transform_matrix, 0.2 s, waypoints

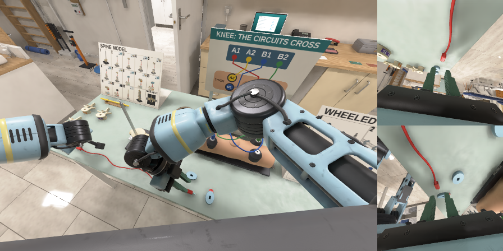R 335 -8 59, -25 -57 -79, 91 -41 1, 23. L 548 457 60, 33 62 -71, -89 45 -2, 23. Base. Head -5 50. Camera 186 -7 557, 64 -5 -77, -8 -100 0
right matrix: 0.330 0.911 -0.246 0.335 0.714 -0.412 -0.566 -0.008 -0.617 0.011 -0.787 0.059; gripper: 0.023
left matrix: -0.302 -0.895 0.329 0.548 -0.642 0.446 0.624 0.457 -0.705 -0.023 -0.709 0.060; gripper: 0.023
base: 0.000 0.000 0.000
head: -0.085 0.871

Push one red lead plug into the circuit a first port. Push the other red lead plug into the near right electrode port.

right matrix: 0.339 0.907 -0.251 0.331 0.713 -0.422 -0.560 -0.008 -0.613 0.011 -0.790 0.044
left matrix: -0.303 -0.895 0.329 0.547 -0.641 0.447 0.624 0.459 -0.705 -0.022 -0.709 0.044
base: 0.000 0.000 -0.001
head: -0.082 0.870
